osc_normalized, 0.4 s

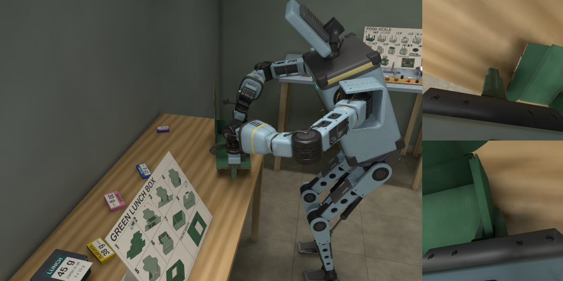R 526 -112 24, 37 1 -93, 2 -100 0, 9. L 518 303 34, -1 0 -100, 2 -100 0, 0. Base. Camera 550 1523 904, 4 -87 -50, -100 -4 -2

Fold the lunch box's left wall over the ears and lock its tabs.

[0.000, 0.000, 0.000, 0.000, 0.000, 0.000, 1.00, -0.003, -0.002, -0.019, 0.000, 0.000, 0.000, 1.00, 0.000, 0.000, 0.000]
